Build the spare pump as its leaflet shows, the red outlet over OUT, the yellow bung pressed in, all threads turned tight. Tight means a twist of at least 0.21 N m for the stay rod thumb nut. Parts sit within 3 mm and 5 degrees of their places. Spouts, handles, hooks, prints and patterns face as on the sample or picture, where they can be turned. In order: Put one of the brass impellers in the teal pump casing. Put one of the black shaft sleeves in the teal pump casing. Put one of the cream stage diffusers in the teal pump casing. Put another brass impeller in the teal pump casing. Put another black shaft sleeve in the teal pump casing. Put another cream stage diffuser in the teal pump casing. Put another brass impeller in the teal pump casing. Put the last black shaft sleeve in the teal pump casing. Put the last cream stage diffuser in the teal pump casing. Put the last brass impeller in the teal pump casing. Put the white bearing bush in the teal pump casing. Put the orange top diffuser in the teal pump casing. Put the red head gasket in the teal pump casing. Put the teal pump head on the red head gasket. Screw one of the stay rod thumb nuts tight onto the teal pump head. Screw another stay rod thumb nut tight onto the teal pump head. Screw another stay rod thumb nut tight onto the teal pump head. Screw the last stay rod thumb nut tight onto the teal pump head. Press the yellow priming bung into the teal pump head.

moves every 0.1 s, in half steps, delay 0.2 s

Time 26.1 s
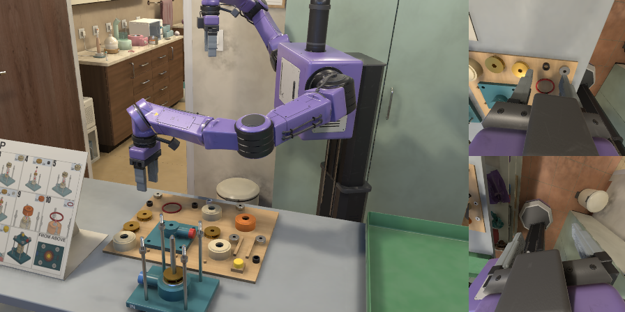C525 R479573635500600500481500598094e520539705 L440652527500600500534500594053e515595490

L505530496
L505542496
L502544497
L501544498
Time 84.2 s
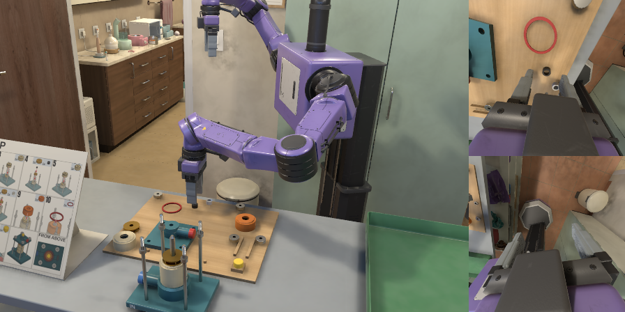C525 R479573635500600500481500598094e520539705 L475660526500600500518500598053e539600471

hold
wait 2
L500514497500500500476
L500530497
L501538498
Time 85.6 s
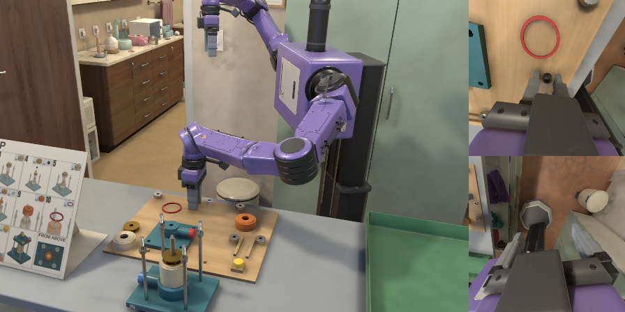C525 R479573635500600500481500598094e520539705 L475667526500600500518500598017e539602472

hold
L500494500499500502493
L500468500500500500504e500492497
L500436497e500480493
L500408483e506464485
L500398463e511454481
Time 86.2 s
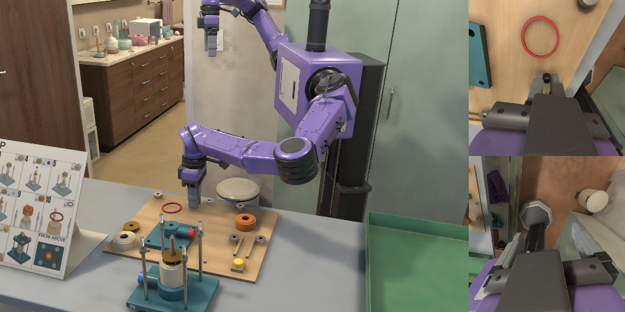C525 R479573635500600500481500598094e520539705 L475664525500600500518500598018e539601471

L498406434e530454472
L497420409e540460472
L497434392e547464472
L496438386e548466475
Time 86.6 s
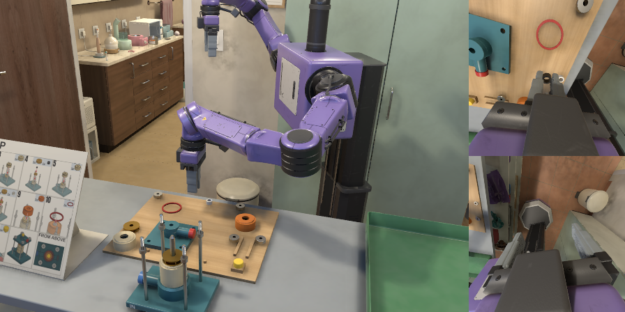C525 R479573635500600500481500598094e520539705 L474647518500600500519500598018e543593467

L496440386e541470480
L497440387e535478486
L497440387
L497440387
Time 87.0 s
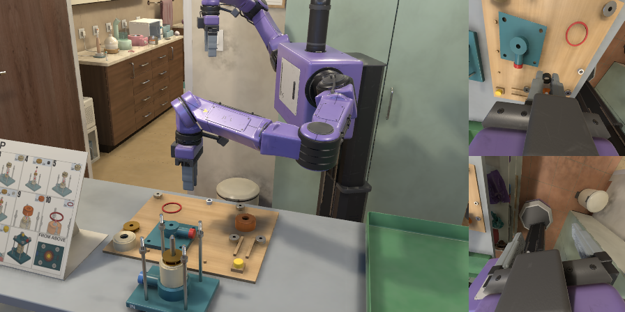C525 R479573635500600500481500598094e520539705 L474636498500600501519499598018e551588463

L496440386
L496442386
L495448383
L496456382e497490500
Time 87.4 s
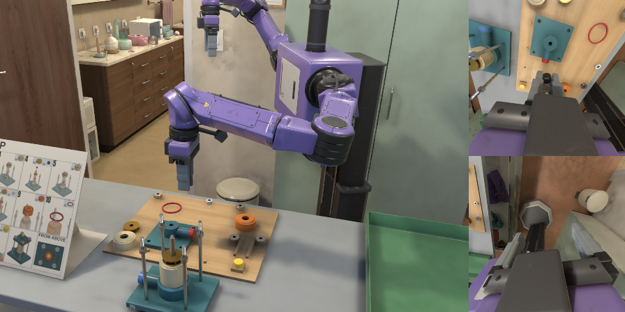C525 R479573635500600500481500598094e520539705 L473625478500600501519499598018e555584462

L497472377497500500500e493500503
L496488376
L496502376
L495508383
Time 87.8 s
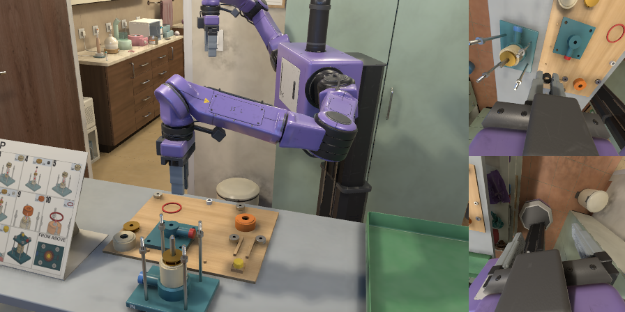C525 R479573635500600500481500598094e520539705 L473618456500600501519499598018e554583462

L497518404
L499526430
L498522462
hold
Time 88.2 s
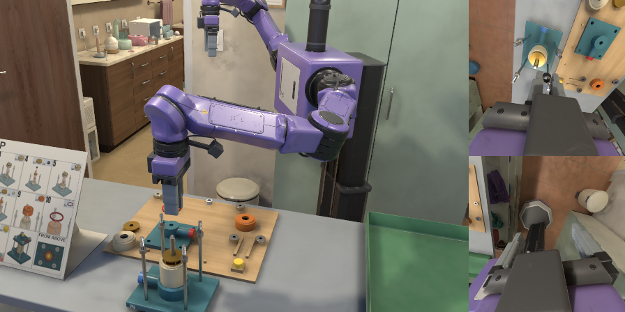C525 R479573635500600500481500598094e520539705 L472620437500600501519499598018e549583464

L498504496
hold
L500500500
L500502500
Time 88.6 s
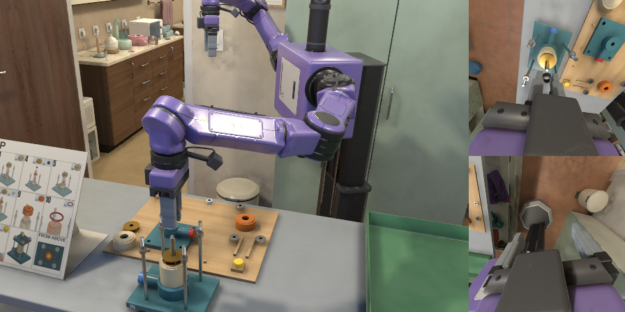C525 R479573635500600500481500598094e520539705 L472622433500600500519500598018e549583464

L500516500
L500530500e504516501
L500534500
L500530500
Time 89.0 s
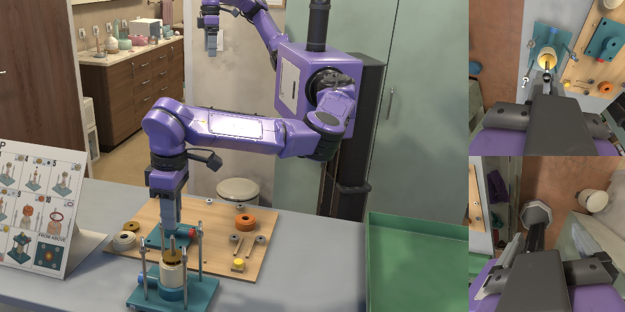C525 R479573635500600500481500598094e520539705 L472624433500600500519500598018e549584464

L500526500
L502522501
L502524501
L500528500
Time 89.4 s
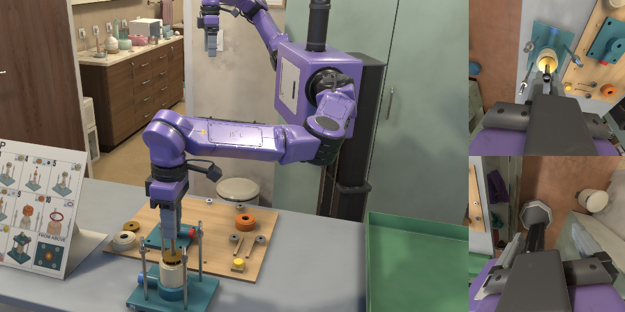C525 R479573635500600500481500598094e520538705 L472629433500600500519500598018e550586464

L500534500
L500538500
L500538500
L500532500
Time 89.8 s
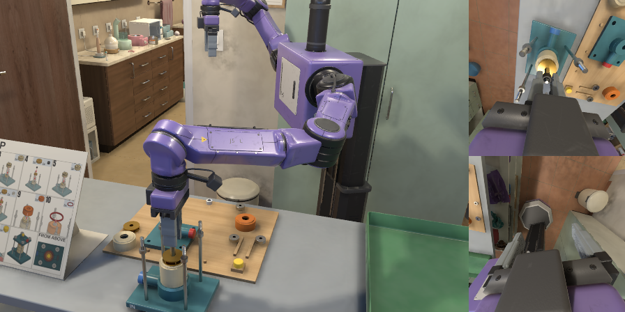C525 R479573635500600500481500598094e520538705 L472635433500600500519500598018e550588464

L500524500
L500518500
hold
L500504500
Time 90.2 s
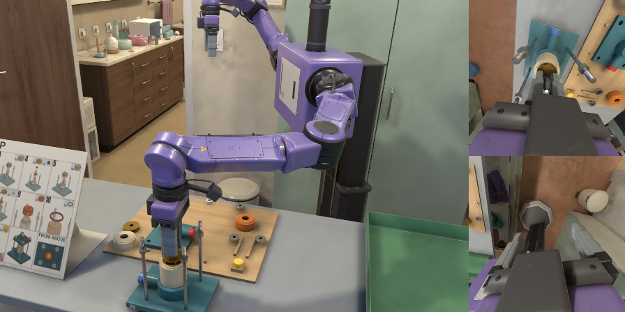C525 R479573635500600500481500598094e520538705 L472640433500600500519500598018e550589464

hold
hold
L500500500500500500540
L500500500500500500540
L500500500500500500540
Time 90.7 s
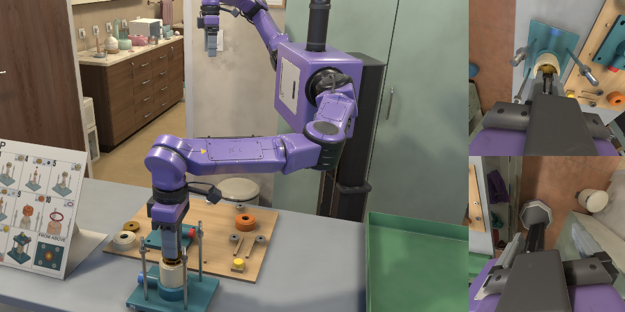C525 R479573635500600500481500598094e520538705 L472640433500600500519500598019e550589464

L500500500500500500517
hold
hold
L500482500
